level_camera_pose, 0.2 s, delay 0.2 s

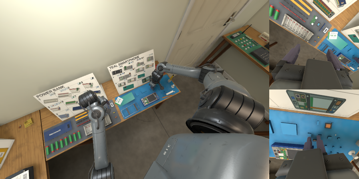R 176 865 411, 0 100 0, 72 0 70, 20. L -219 660 151, 0 100 0, 62 0 79, 94. Base. Head -52 66. Camera 901, 0 91 41, 100 0 0
R544716353500600500572500570020 L445665288500600500562500579094 B500500500 E500500

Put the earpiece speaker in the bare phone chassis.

R545716351500600500500500600020
